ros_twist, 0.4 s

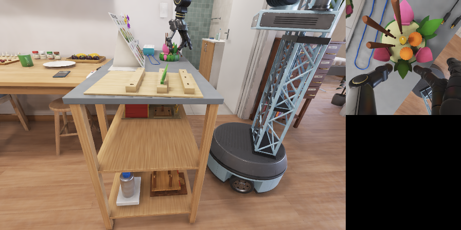R 636 46 945, 12 -8 -99, -58 -81 0, 53, tips 0 -40 175, 30 112 166, 0 37 178, -30 113 166. Base. Camera 262 1193 1072, 27 -83 -48, -94 -33 5

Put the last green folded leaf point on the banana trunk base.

twist: {linear: {x: -0.030, y: 0.045, z: 0.119}, angular: {x: 0.00, y: 0.00, z: 0.00}}
gripper: {position: 0.057}
thumb: {thumb_x: 0.000, thumb_y: -0.003, thumb_z: 0.000}
index: {index_x: 0.000, index_y: 0.024, index_z: -0.016}
middle: {middle_x: 0.000, middle_y: 0.006, middle_z: 0.000}
ring: {ring_x: 0.000, ring_y: 0.016, ring_z: -0.014}
cmd_vel: {linear: {x: 0.000, y: 0.000}, angular: {z: 0.000}}
